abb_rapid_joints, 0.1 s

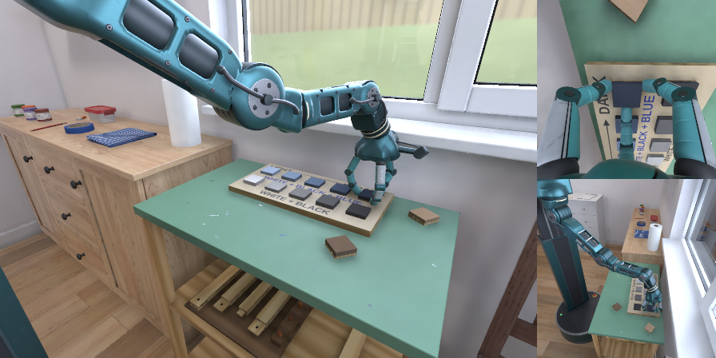R joints -23 49 43 -9 -52 -167, 648 227 791, 1 0 -100, -98 -22 0, 48, tips 0 -33 153, 30 17 152, -26 15 152. Torso joints 615. Base. Camera 275 -314 1107, 19 89 -41, 98 -22 -1
MoveAbsJ [-23.1,48.6,42.8,-8.7,-52.0,-166.8], vmax, fine, tool0;
g_MoveTo 47.9;
Set_thumb [0.0,-32.7,153.0];
Set_index [29.5,17.0,152.4];
Set_middle [-26.0,15.0,152.0];
Set_torso [615.3];
Set_base [0.0,0.0,0.0];

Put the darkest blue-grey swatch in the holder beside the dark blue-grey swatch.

MoveAbsJ [-23.1,48.6,42.8,-8.6,-52.1,-166.9], vmax, fine, tool0;
g_MoveTo 51.3;
Set_thumb [0.0,-34.7,153.0];
Set_index [31.5,18.0,152.4];
Set_middle [-28.0,16.0,152.0];
Set_base [-0.2,0.0,0.0];
